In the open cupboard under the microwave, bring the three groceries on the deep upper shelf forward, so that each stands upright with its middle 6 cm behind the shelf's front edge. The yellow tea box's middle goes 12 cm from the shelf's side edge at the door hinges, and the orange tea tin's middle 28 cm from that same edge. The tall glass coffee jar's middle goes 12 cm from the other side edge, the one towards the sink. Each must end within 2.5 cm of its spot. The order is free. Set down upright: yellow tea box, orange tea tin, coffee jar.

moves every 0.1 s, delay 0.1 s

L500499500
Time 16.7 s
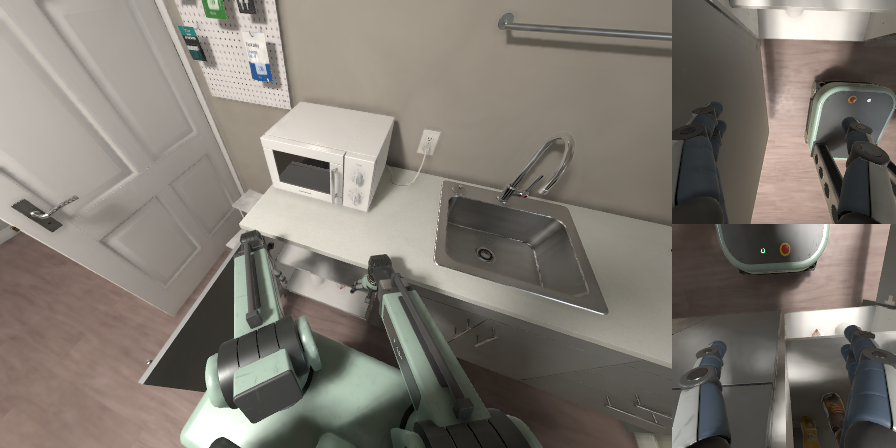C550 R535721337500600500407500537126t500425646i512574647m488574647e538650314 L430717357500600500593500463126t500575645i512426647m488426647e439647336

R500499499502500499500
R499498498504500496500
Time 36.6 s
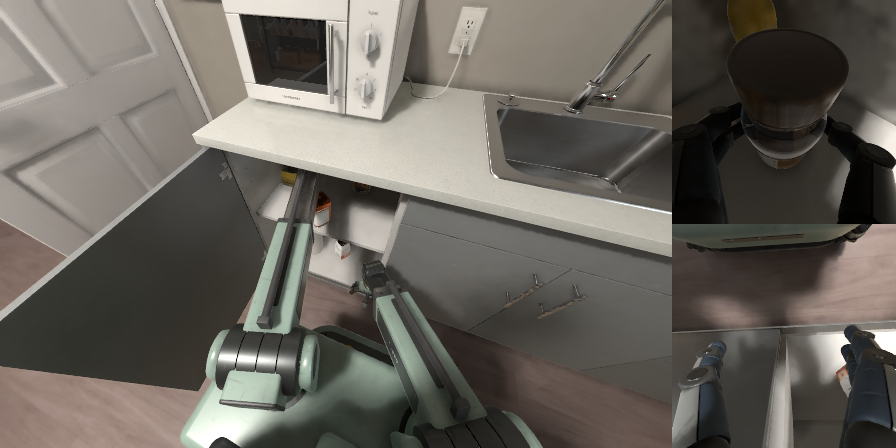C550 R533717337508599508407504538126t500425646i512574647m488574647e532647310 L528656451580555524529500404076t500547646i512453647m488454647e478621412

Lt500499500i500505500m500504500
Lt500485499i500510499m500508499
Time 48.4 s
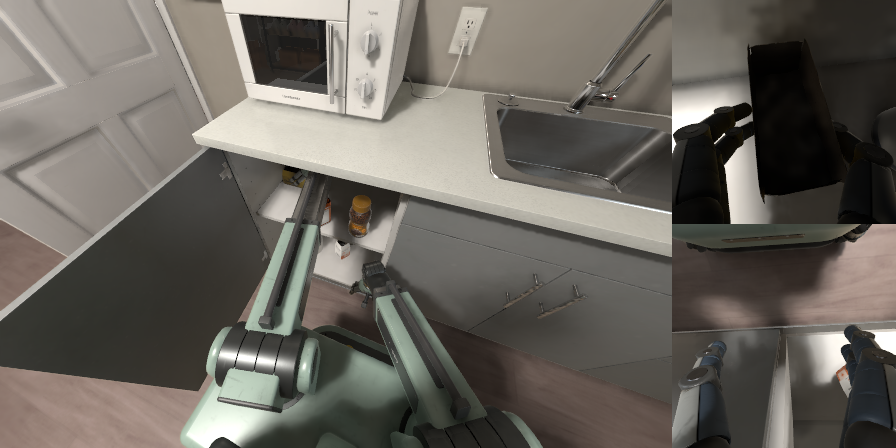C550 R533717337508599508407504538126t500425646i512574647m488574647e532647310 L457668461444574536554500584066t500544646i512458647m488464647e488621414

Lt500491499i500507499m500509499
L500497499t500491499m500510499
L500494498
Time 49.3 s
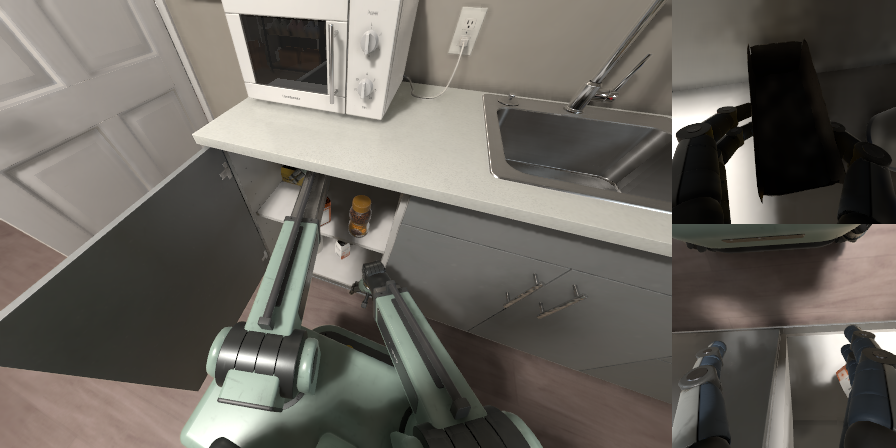C550 R533717337508599508407504538126t500425646i512574647m488574647e532647310 L456664460444574536554500584063t500542646i512460646m488464647e487618413

hold
L501498491500503500500
L502499480500508500500
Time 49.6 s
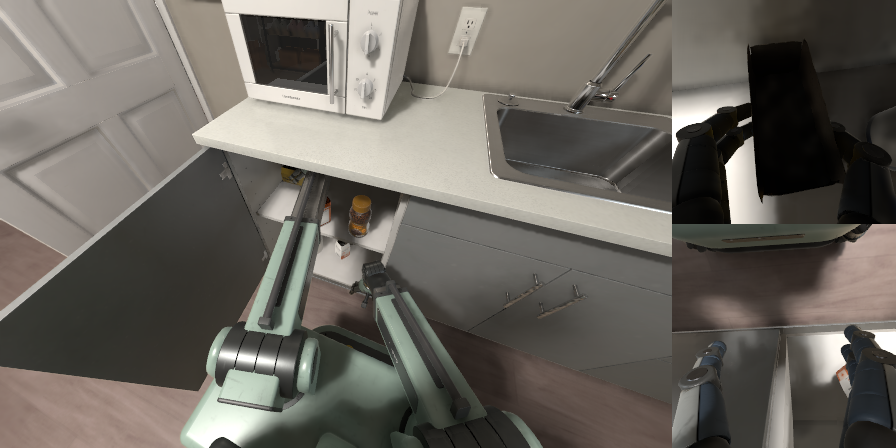C550 R533717337508599508407504538126t500425646i512574647m488574647e532647310 L456664460444574536554500584063t500542646i512460646m488464647e487618413

L500499467500513500500
L497499459500517500500
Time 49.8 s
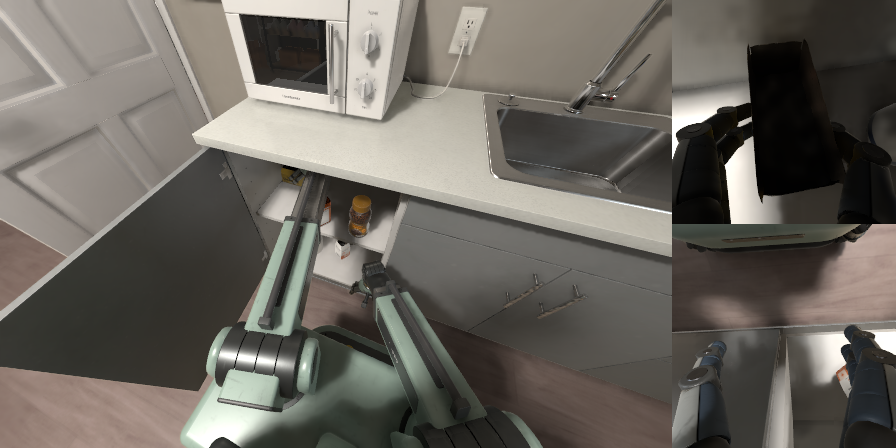C550 R533717337508599508407504538126t500425646i512574647m488574647e532647310 L457664458445574538557500582063t500542646i512460646m488464647e487617409

L491498455500520501500
L487497453500522500500
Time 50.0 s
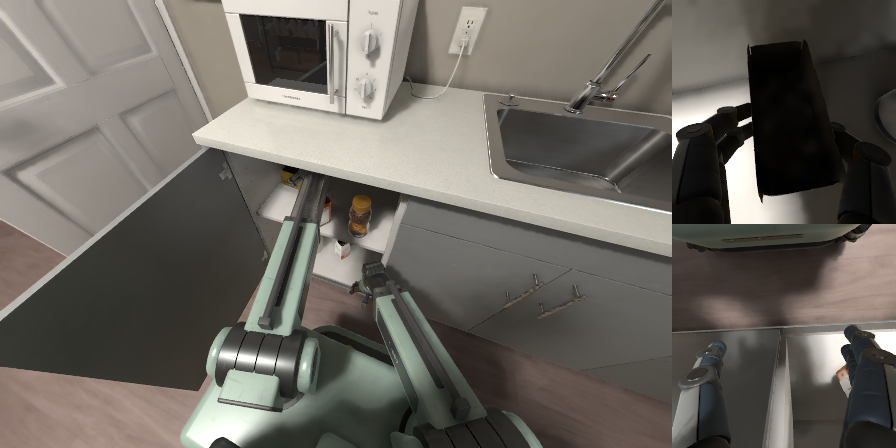C550 R533717337508599508407504538126t500425646i512574647m488574647e532647310 L456664451449574543564500576063t500542646i512460646m488464647e485618400

L483495453500523500500
L482494454500523500500
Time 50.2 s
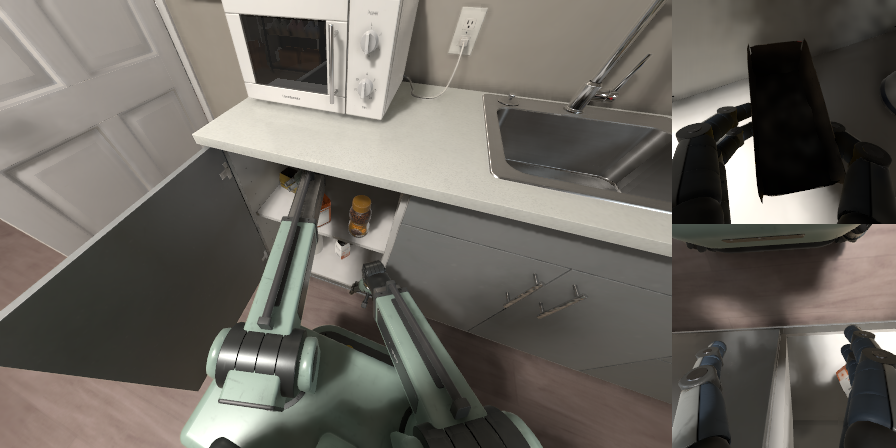C550 R533717337508599508407504538126t500425646i512574647m488574647e532647310 L455664444455574549574500568063t500542646i512460646m488464647e480617388

L482495454500522500500
L484496454500522500500
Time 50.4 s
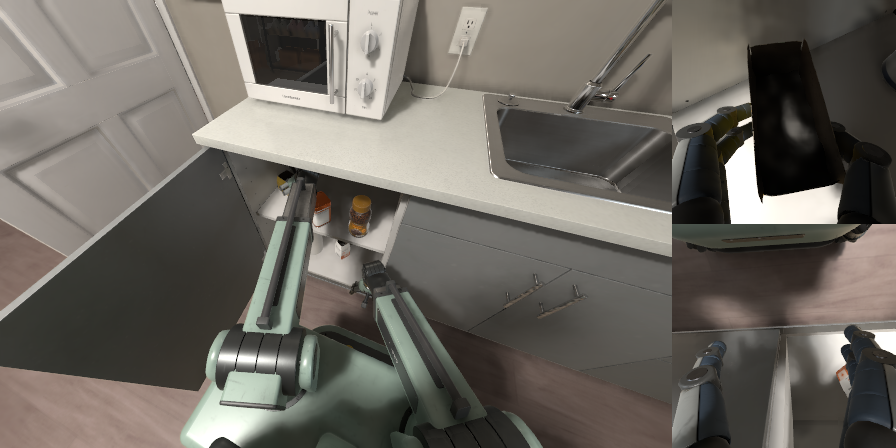C550 R533717337508599508407504538126t500425646i512574647m488574647e532647310 L452663436462574555582500557063t500542646i512460646m488464647e474617377

L488499456500520500500
L493503460500518501500
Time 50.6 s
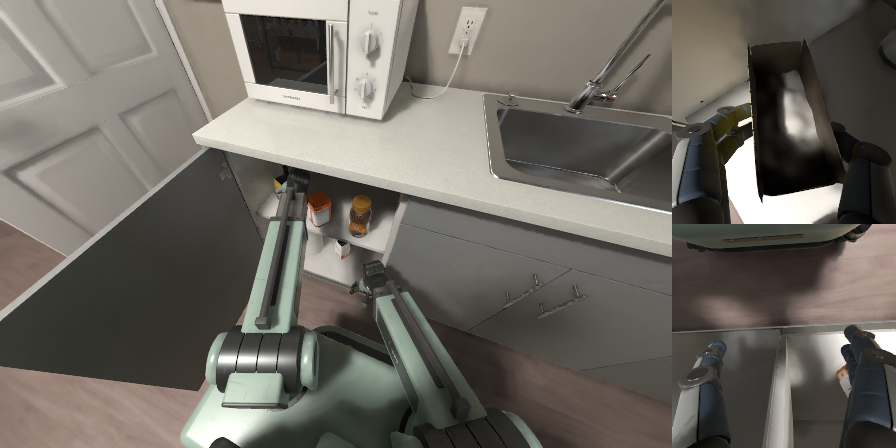C550 R533717337508599508407504538126t500425646i512574647m488574647e532647310 L449663428470574560589500545063t500542646i512460646m488464647e468616366

L497509470500513501500
L499513481499508500500
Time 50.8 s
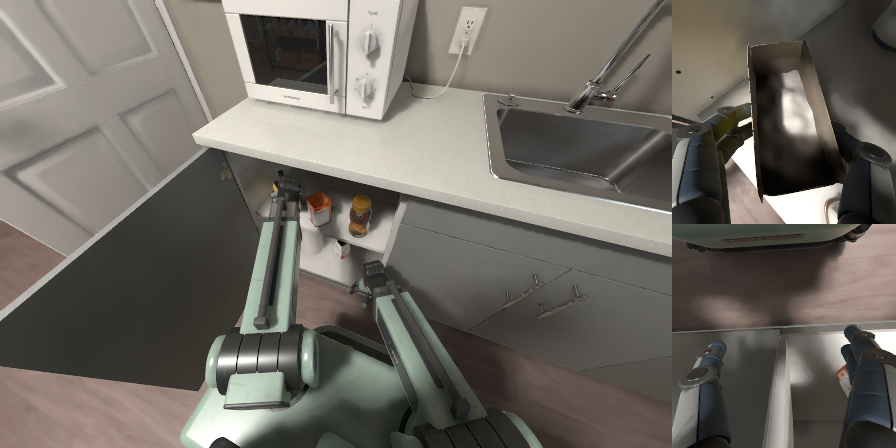C550 R533717337508599508407504538126t500425646i512574647m488574647e532647310 L447663419478574563594500533063t500542646i512460646m488464647e462617354

L499513491
L500510497
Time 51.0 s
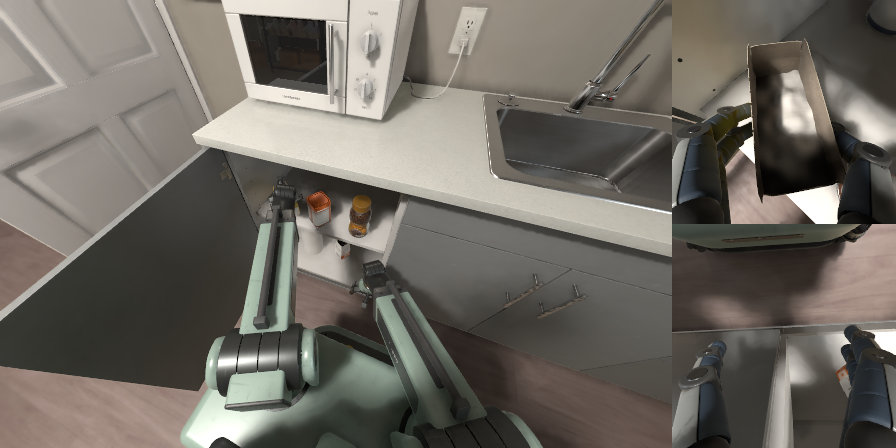C550 R533717338508599508407504538126t500425646i512574647m488574647e532647310 L447665417480574564596500529063t500542646i512460646m488464647e461618353

L500506499
hold
